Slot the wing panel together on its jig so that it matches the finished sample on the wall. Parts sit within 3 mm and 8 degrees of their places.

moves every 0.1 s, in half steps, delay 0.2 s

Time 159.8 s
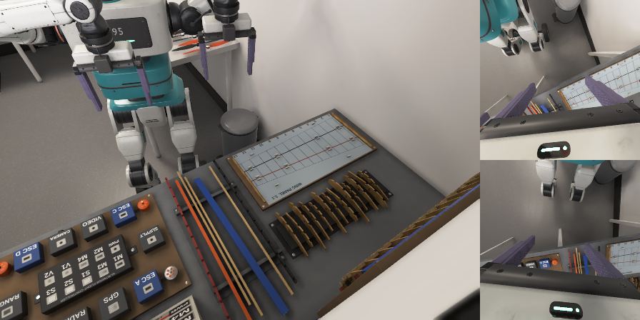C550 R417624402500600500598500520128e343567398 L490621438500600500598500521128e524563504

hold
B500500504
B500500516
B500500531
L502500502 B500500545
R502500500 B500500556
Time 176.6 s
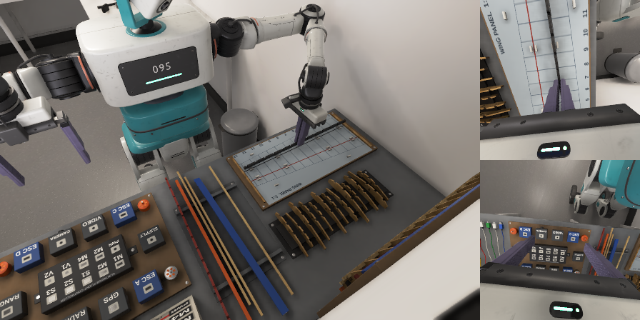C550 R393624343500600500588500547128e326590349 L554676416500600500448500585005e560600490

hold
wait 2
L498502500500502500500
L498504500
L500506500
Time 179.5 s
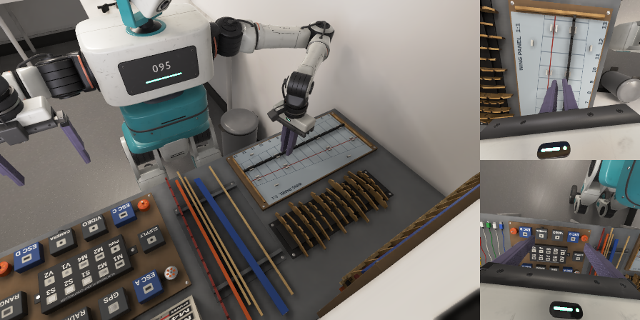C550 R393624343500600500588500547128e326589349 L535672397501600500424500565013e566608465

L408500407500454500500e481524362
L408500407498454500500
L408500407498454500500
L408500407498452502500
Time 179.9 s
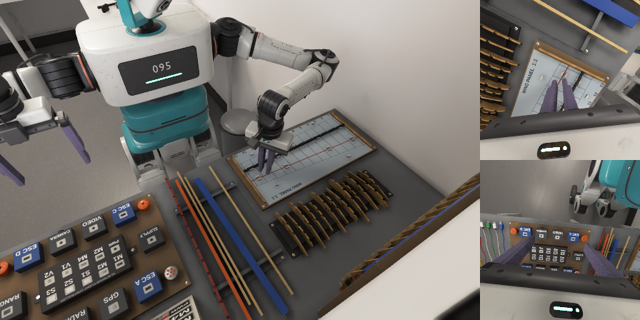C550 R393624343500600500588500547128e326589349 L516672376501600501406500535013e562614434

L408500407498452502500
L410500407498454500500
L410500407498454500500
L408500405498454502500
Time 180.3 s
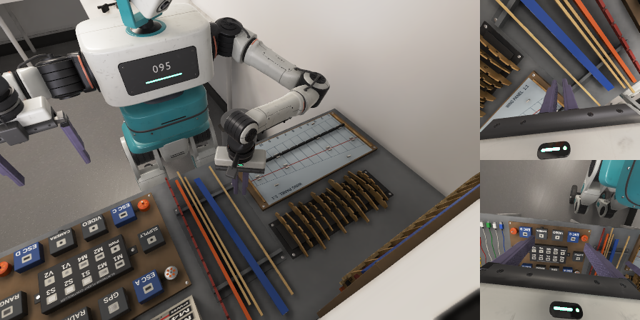C550 R393624343500600500588500547128e326589349 L496672356500600501400500501013e547617408

L410500407496454501500
L413502411496456499500
L422504419496460499500
L444506438498470502500
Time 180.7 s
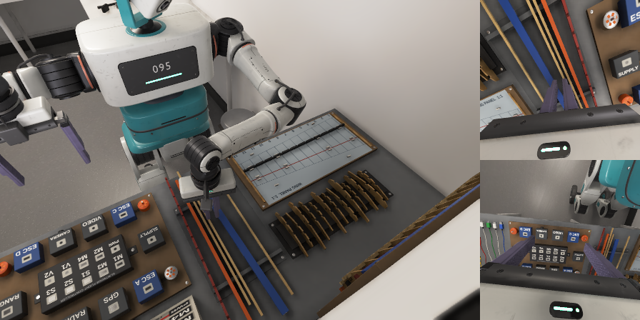C550 R393624343500600500588500547128e326589349 L476672336501600501406501467013e526615391

L467508461498480502500
L487506480
L495504493
L500502498
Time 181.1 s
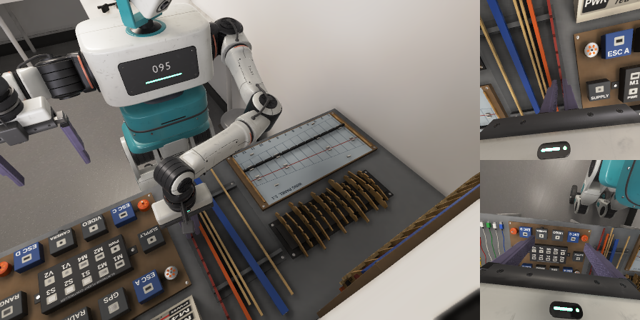C550 R393624343500600500588500547128e326589349 L467673327500600501412501452013e514614385

L502502500498500500500
L502500500
hold
hold
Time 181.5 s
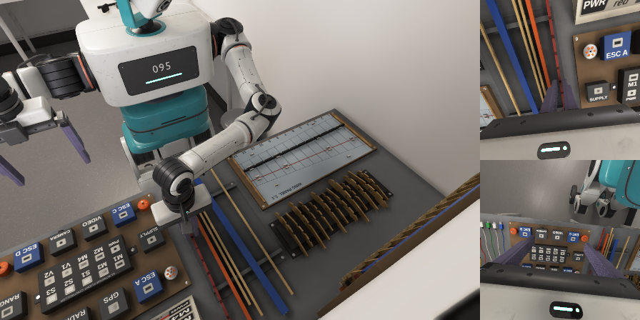C550 R393624343500600500588500547128e326589349 L467673327500600500412500452013e514614385

L500506498
L501514496
L500520498
L500520500
L500514500
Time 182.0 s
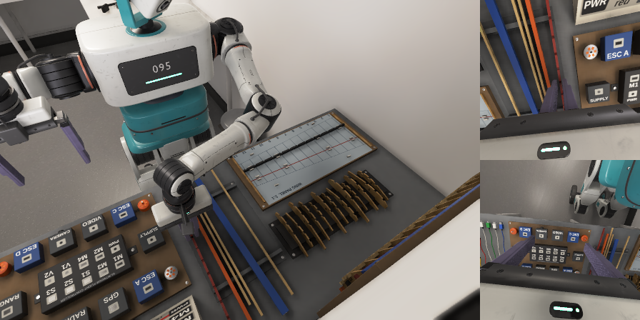C550 R393624343500600500588500547128e326589349 L468675326500600500412500452013e514615385

L500508498
hold
L500502500
L500500502500500500487
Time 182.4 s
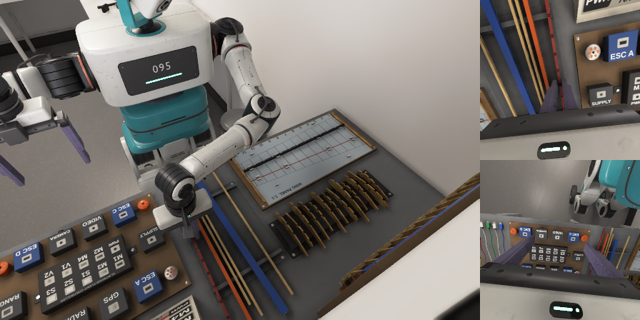C550 R393624343500600500588500547128e326589349 L468678326500600500412500452013e514616385

hold
L500500500
hold
hold
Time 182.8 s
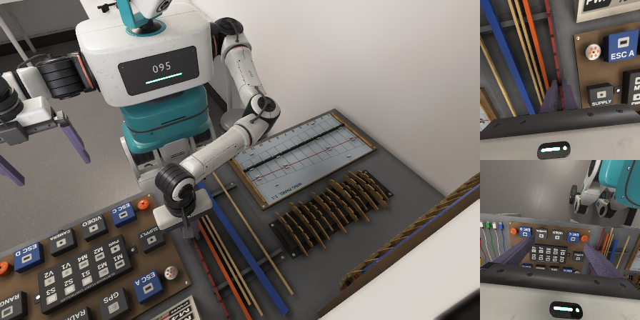C550 R393624343500600500588500547128e326589349 L468678326500600500412500452010e514616385

hold
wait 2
L500480500
L504462503500498500500
L520458515500490500500
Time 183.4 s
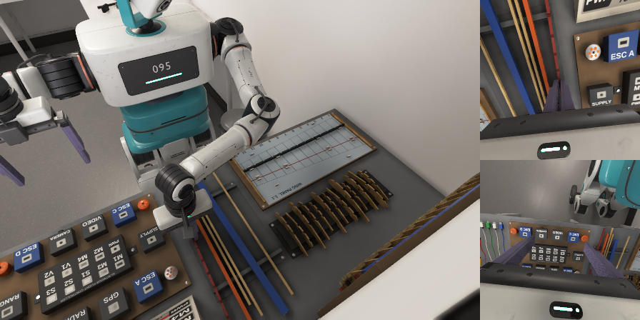C550 R393624343500600500588500547128e326589349 L468677326500600500412500452005e514616385

L540468532502480500500
L567482554502468502500
L589494573500458500500e607502559
L602500583502452500500e609498572
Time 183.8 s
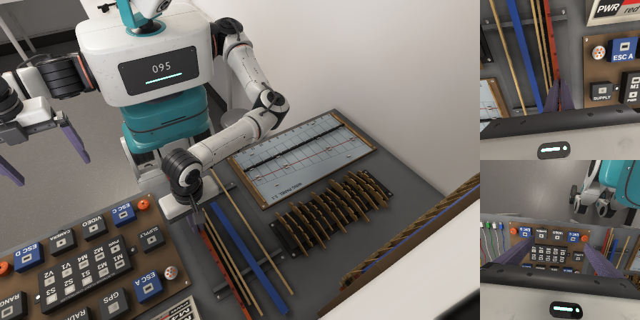C550 R393624343500600500588500547128e326589349 L476670333500600499420499440005e525614390

L603502587504452501500
L605502587504450501500
L605502587502450500500
L605500587502450500500
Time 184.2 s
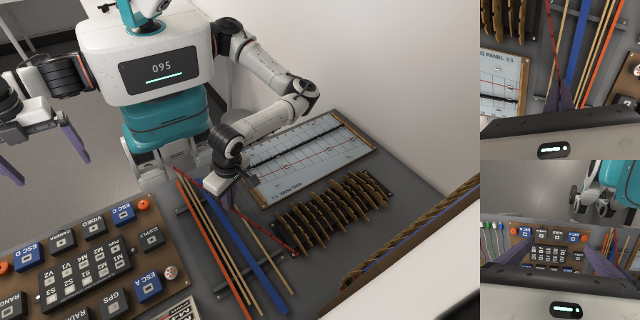C550 R393624343500600500588500547128e326589349 L498670351500600499447499415005e547615408

L605500585502450498500
L605502585504450499500
L605502585504450501500
L605500585502450500500
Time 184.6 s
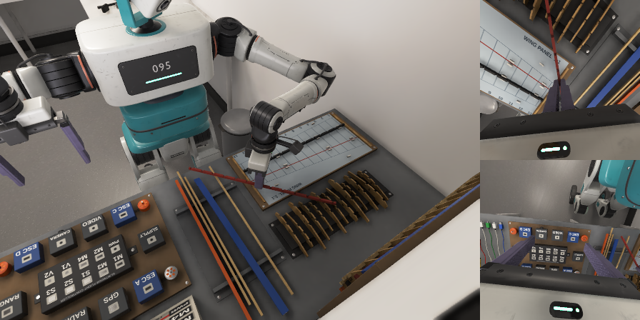C550 R393624343500600500588500547128e326589349 L521670370500600499482499402005e561615432

L605500585500450500500
L605502587502450498500
L601500585502452498500
L593500575500456498500
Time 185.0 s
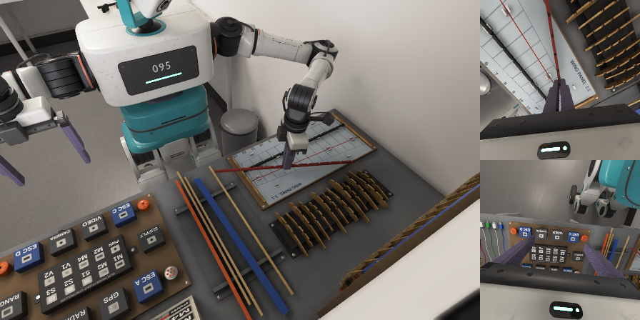C550 R393624343500600500588500547128e326589349 L544670389500600499520499402005e566611460

L578504561500462500500
L549516539502476500500
L524530519502490498500
L509534507500496498500
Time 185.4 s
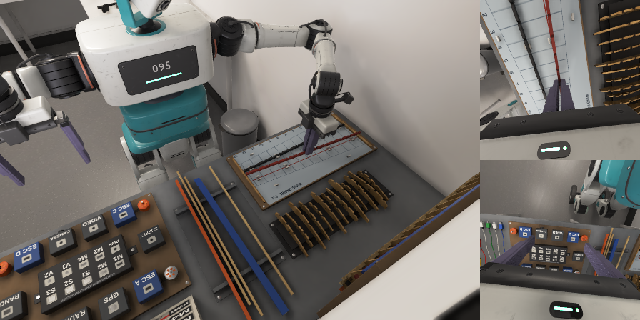C550 R393624343500600500588500547128e326589349 L560671402500600500546500411005e564606477

L502528502
L500516500
hold
hold
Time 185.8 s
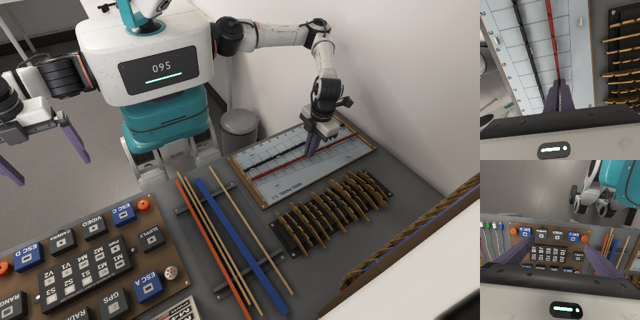C550 R393624343500600500588500547128e326589349 L561677403501600500547500412005e564606478

hold
L500500500500502500500
L502502500500504500500
L502504500
L502506500
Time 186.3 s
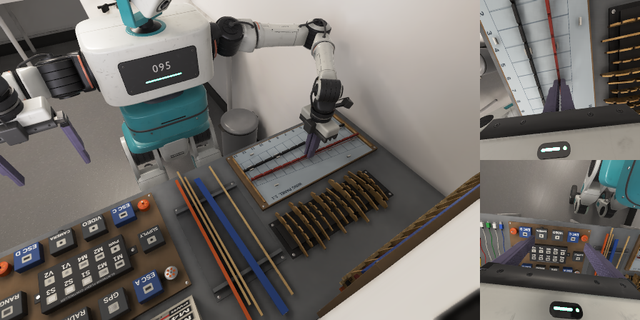C550 R393624343500600500588500547128e326589349 L561677403501600500546499411005e564606478

L500508500
L500510500
L500510500
L500508500
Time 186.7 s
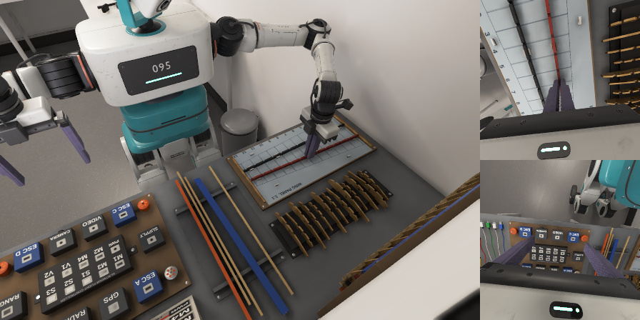C550 R393624343500600500588500547128e326589349 L561679403501600500546500411005e564607478

L500506500
hold
hold
L500500500
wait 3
L500500500500500500510
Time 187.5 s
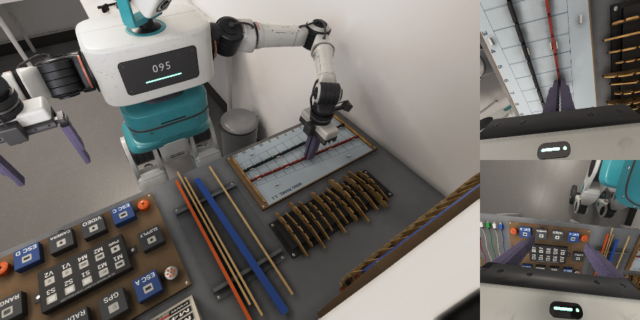C550 R393624343500600500588500547128e326589349 L561680403501600500546500411005e564607478

L500500500500500500508
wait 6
L500494500
L502478498500502500500
L505466491500510500500
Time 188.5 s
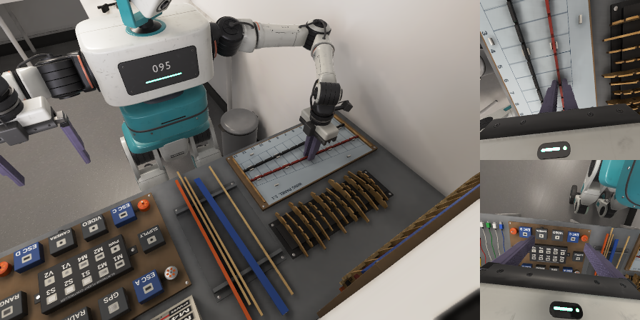C550 R393624343500600500588500547128e326589349 L561680403501600500546500411013e564607478

L513462476500526500500
L525468453500544500500
L538484432500564500500
L546496417500576500500
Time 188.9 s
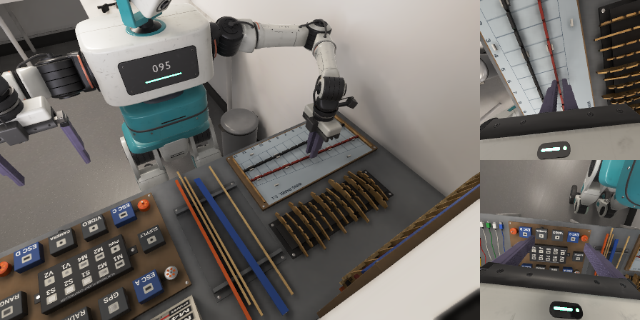C550 R393624343500600500588500547128e326589349 L564672399501600500533499406013e565608473

L548500412500582500500
L548502412500586498500
L548502412498586498500
L550502414498584498500
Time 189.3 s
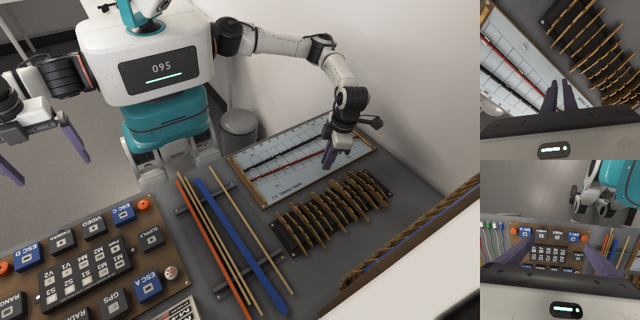C550 R393624343500600500588500547128e326589349 L573671382499600500476500403013e566612453

L548502416498578498500
L540504427498568498500
L529508449498548498500
L518510472498528498500
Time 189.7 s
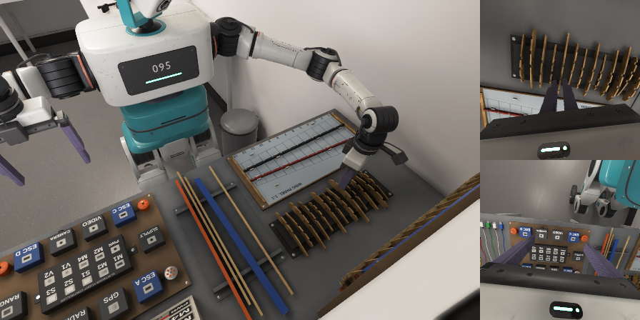C550 R393624343500600500588500547128e326589349 L582672365499600500429499429013e564612437

L510508487498512498500
hold
hold
hold
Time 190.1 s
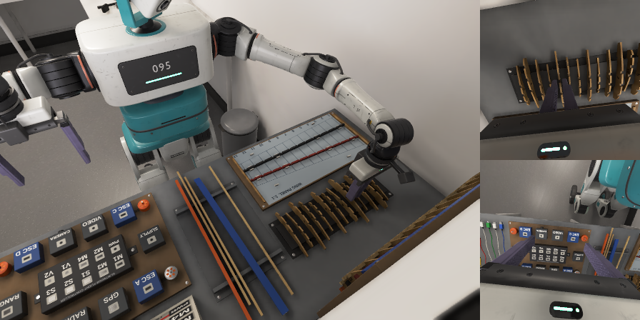C550 R393624343500600500588500547128e326589349 L587673358499600500414499449013e561611428

L502510500500500498500
L502518498
L502524498
L500526498
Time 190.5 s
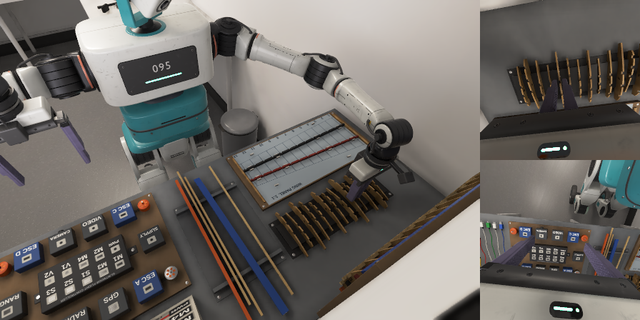C550 R393624343500600500588500547128e326589349 L587674358500600500414500449013e561611428

L500520500
L500512500
hold
hold
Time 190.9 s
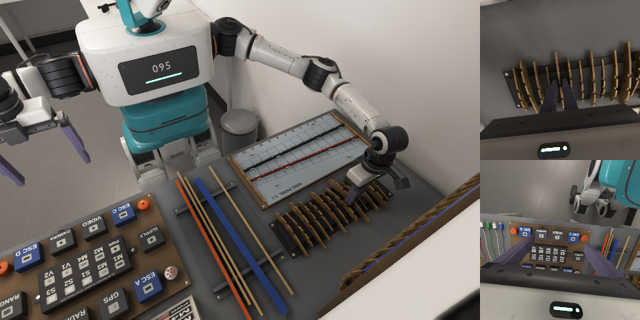C550 R393624343500600500588500547128e326589349 L587679358500600500414500449013e560613428

L500500500500500500487
hold
hold
hold
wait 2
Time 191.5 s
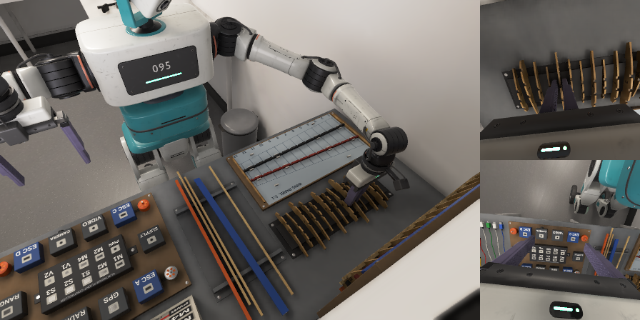C550 R393624343500600500588500547128e326589349 L587679358500600500414500449010e560614428

hold
hold
L500482500
L500464502
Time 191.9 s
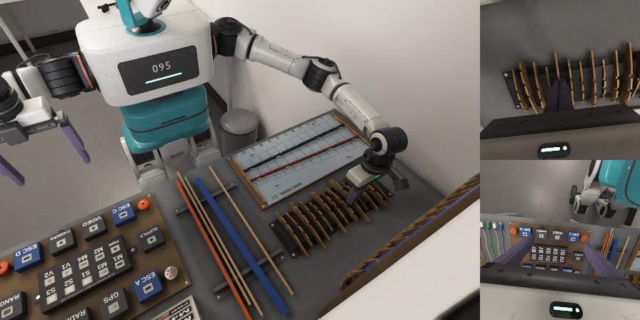C550 R393624343500600500588500547128e326589349 L587679358500600500414500449003e560614428

L504454517
L509456538
L517472567
L523490594
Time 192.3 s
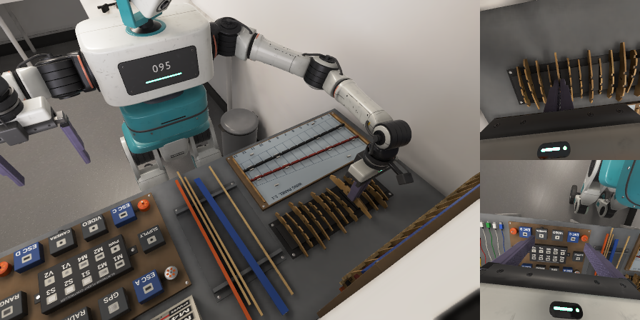C550 R393624343500600500588500547128e326589349 L588672360501600500414501449003e562610432

L527500613
L530500621
L530500623
L530500623
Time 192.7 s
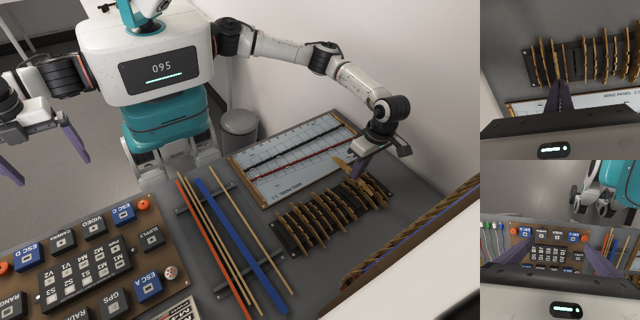C550 R393624343500600500588500547128e326589349 L593670381501600500414501449003e567609455

L530502623
L530500621
L530500621
L530500619
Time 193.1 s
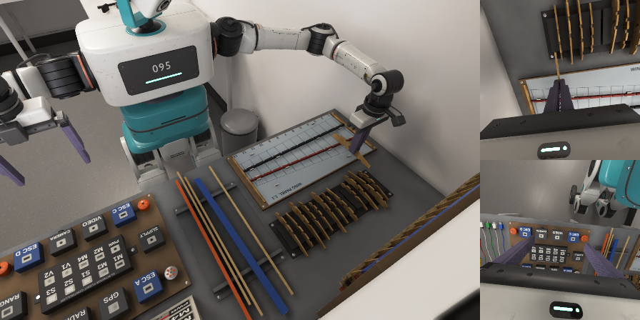C550 R393624343500600500588500547128e326589349 L599670408501600500414500449003e564604478

L524508602
L519516579
L512522548
L505522521
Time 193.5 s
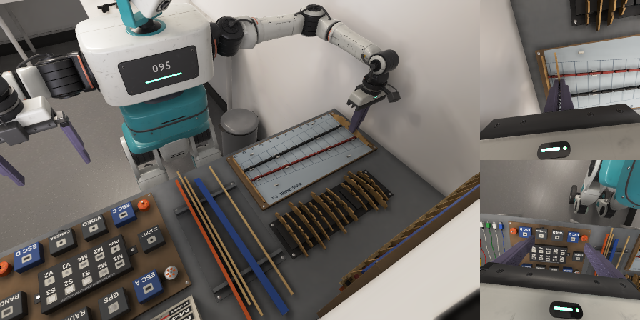C550 R393624343500600500588500547128e326589349 L605671432500600500414500449003e559598493

L501514506
hold
hold
L500500500
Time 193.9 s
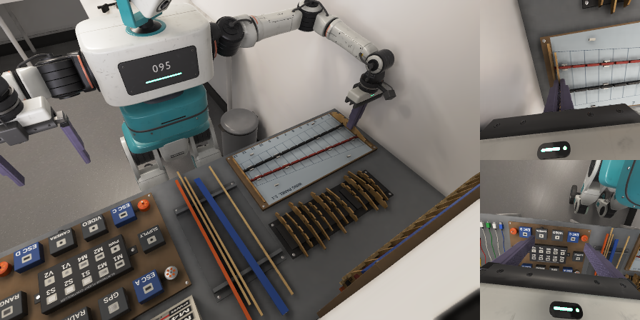C550 R393624343500600500588500547128e326589349 L606674436500600500414500449003e558597494

hold
L500504498
L501508496
L501510496
L502512498
L500512500
